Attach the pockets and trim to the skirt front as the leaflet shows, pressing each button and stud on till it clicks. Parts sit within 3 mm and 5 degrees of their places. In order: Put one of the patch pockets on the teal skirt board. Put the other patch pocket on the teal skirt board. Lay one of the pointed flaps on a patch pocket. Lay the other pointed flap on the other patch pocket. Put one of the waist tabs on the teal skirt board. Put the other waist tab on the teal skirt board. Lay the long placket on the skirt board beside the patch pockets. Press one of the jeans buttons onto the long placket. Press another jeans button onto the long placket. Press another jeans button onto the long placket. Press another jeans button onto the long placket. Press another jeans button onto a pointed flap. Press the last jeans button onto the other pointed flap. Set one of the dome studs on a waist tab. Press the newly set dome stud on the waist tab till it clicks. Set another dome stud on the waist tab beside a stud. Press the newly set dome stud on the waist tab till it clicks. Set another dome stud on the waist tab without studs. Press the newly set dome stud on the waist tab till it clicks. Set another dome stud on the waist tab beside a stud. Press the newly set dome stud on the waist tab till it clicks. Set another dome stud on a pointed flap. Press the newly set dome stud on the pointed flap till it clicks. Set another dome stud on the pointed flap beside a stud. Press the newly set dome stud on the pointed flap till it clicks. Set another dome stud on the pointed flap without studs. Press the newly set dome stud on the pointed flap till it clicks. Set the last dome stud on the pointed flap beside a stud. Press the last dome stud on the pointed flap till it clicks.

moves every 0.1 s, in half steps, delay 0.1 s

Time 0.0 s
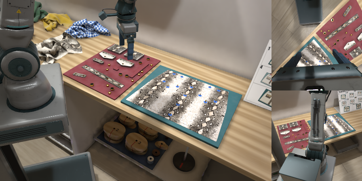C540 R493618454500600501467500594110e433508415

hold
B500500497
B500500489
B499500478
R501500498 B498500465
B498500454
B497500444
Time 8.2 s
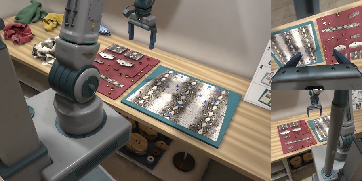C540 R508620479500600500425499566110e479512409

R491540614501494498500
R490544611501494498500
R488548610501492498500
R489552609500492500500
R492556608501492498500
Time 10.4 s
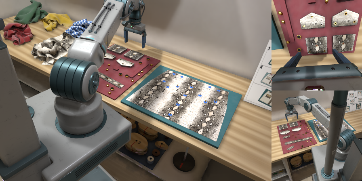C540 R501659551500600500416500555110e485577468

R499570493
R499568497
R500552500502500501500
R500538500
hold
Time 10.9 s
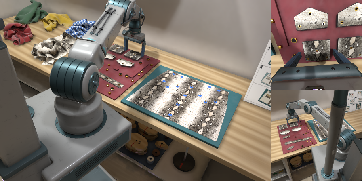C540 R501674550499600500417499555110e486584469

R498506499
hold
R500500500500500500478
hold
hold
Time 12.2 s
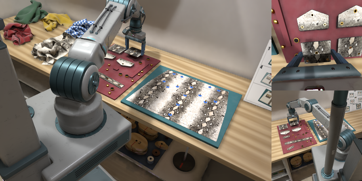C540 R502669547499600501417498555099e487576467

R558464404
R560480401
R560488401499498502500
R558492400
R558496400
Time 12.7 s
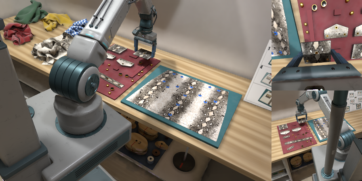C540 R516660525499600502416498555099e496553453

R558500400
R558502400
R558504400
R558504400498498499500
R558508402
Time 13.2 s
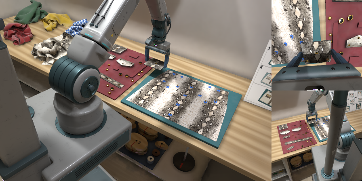C540 R531660500499600502416498554099e505542440

R555510407
R547512421500500500500
R538508436
R524506456
R516506472
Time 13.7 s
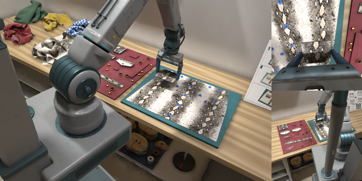C540 R543663478499600501415499553099e512538429

R507504488
hold
hold
hold
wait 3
R498518503
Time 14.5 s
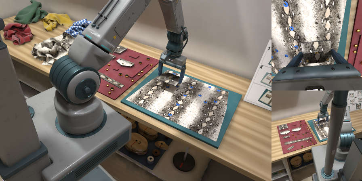C540 R546664475499600501415499553099e514538427

R495538504
R495548504
R498544503
R499534502
R500526500
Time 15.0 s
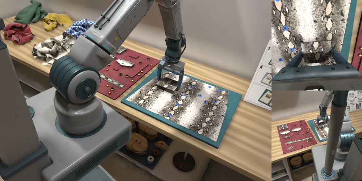C540 R545673476499600501416499553099e516543431

R500518500
R500516500
R500510500
hold
hold
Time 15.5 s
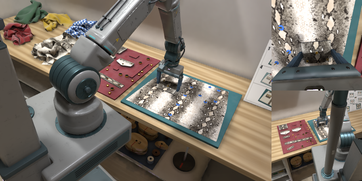C540 R545676476500600501416499554099e517546433

R501502498500500500510
hold
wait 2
R499498502
R495480504
R489458515e489476487
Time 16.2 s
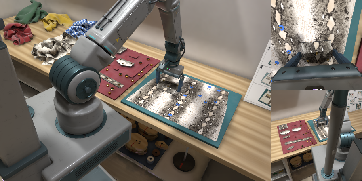C540 R545676476499600501416499554109e517546433

R469446540e472470496
R450448564503500499500e458474513
R432460584504500497500
R430472589505500496500
R429484591504500497500
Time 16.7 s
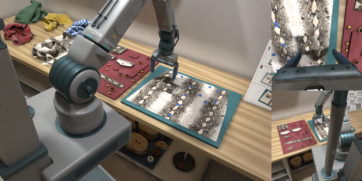C540 R536665487500600503416499554109e509540435

R428490592505502498500
R428494592506502497500
R426494591506500497500
R427496594506500497500
R428498592506500497500
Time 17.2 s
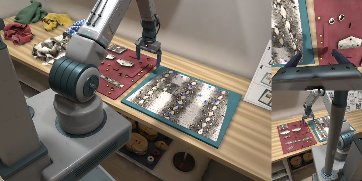C540 R517662510503600507416499554109e496543446

R428502592506500497500
R428502592505500496500
R428502592505500496500
R425504593506500497500
R426506591506500497500
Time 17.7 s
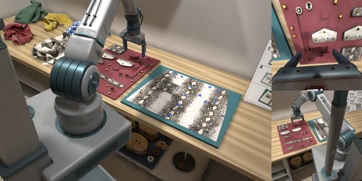C540 R499663533506599511416499554109e483552457

R426506591506500497500
R429508591505500496500
R430508587505500496500
R440510574
R451508559
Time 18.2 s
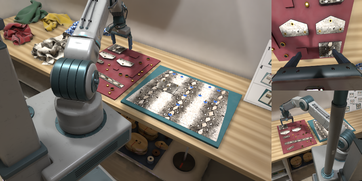C540 R481664556508599514416499555109e471569468

R466508540502498501500
R478504527
R490502513
hold
hold
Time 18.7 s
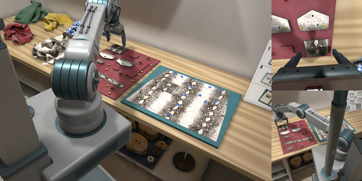C540 R473666565508598515416499554109e466583472

hold
hold
R501516498
R501532498500502500500
R501542498
R500538500
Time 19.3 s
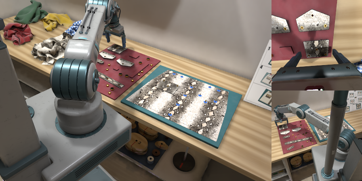C540 R473669565508598515416498555109e466585472

R500528500502500501500
R499522497
hold
R500504500
hold
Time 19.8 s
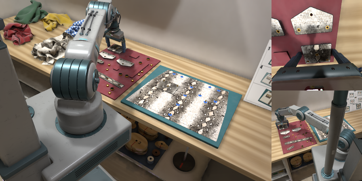C540 R473676565508598516417498555109e466588473

R500500500500500500479
hold
hold
hold
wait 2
R506478494
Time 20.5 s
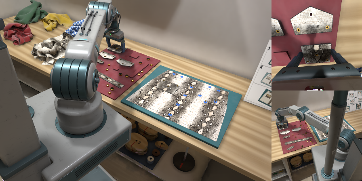C540 R473676565508598516417498555099e466589473

R516458484
R540448461
R563458437
R578468422
R583476418
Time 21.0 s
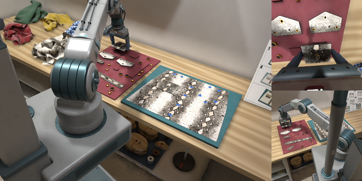C540 R482667556508598517416498555099e470572469

R582486415
R582490415
R582492415498500499500e554446457
R584492416
R582496415
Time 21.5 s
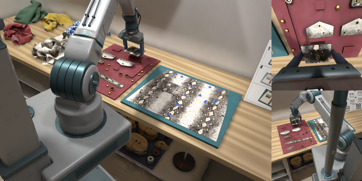C540 R502664536509598516416498555099e482553459

R582496415
R582498415
R582498415
R581500417
R581500417
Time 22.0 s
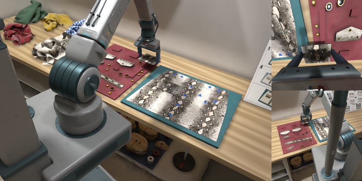C540 R523663515509598516416499554099e495544447

R581502417
R582502415
R580502414
R579502416499498502500
R581502417
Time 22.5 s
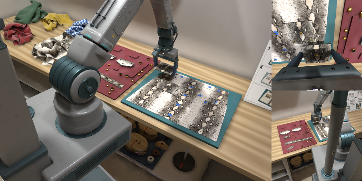C540 R543663494509598516416499554099e508540435

R582504415
R581504417
R581506417
R581506417
R581506417
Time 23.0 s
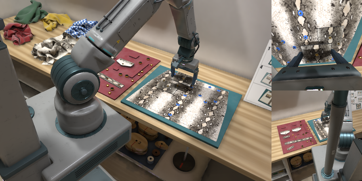C540 R564664473509598516416499554099e522540420

R578508418
R574510422
R565508433501500498500
R553506447
R536504465
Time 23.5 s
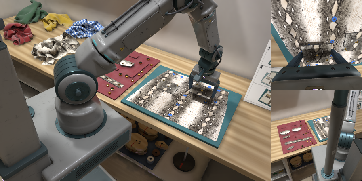C540 R582666454509598517416499554099e532544406

R523502476
R510502487
hold
hold
hold
hold
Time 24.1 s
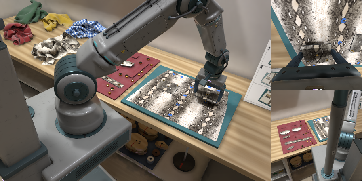C540 R587667450510598517416499554099e535545401

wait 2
R497518494
R495534488500498500500
R495540488
R498530495
R498524499
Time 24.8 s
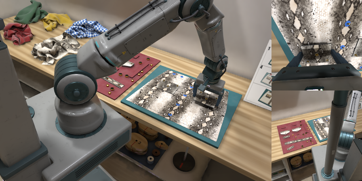C540 R586673448509598517415499553099e537548402

R500520500
R500512500
hold
hold
R500504500500500500510
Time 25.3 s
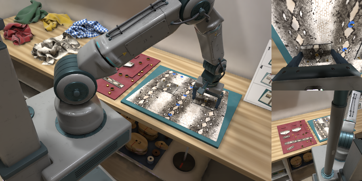C540 R586676448510598517415499553099e538550402

hold
hold
hold
R495492504
R491472509
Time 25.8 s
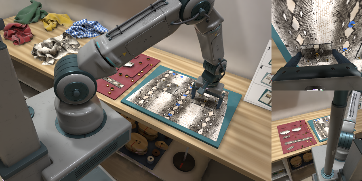C540 R586676448510598517415499553109e538550402

R474454522499500502500
R449448542
R426456562496500503500
R415468569
R412480572496500503500
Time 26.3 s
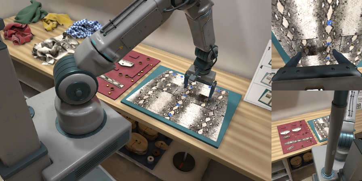C540 R574666457508598515415499553109e531542407

R412488572495502504500e455482555
R412490575494502503500e454488557
R412494572494500503500e452492558
R412496572496500503500e450496557
R411496574495500504500e451498555
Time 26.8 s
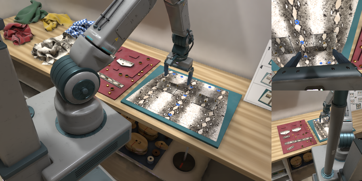C540 R552663475506599511416499554109e518537421

R411498574495500504500e453502556
R411500574494500503500e454506554
R412502572e453510551
R411502574496500503500
R411504574495500504500
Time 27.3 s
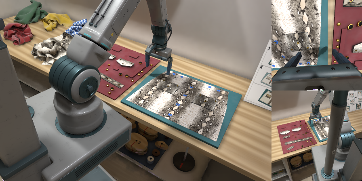C540 R529663494503600507416499554109e506538435

R410504575495500504500
R411506574496500503500
R411506574496500503500
R412506572496500503500
R414508571496500503500
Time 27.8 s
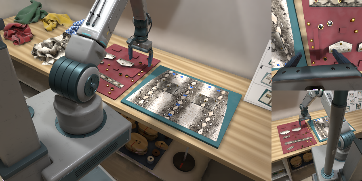C540 R506664512500600502416499554109e494544448

R421510563
R436510553
R452508540
R469504526
R483502514
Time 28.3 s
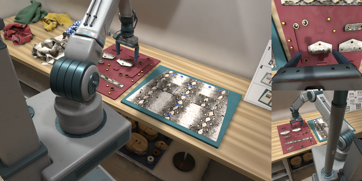C540 R490666526499600501416499554109e484552457

R494500506
hold
hold
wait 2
R497516501
R496532503
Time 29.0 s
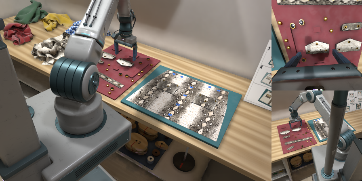C540 R488666527499600501416499554109e483553458

R496542503
R499536502
R500528500
R500520500
R500512500
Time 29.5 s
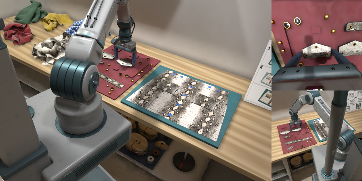C540 R488675527499600501416499554109e483558461

hold
hold
R500498500500500500483
hold
hold
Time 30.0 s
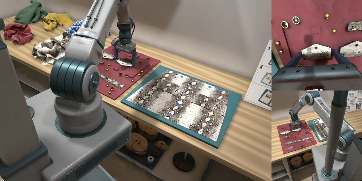C540 R488676527499600501416499554103e483559462

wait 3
R504478497
R511456492
R535440474
R560444454
R582458440
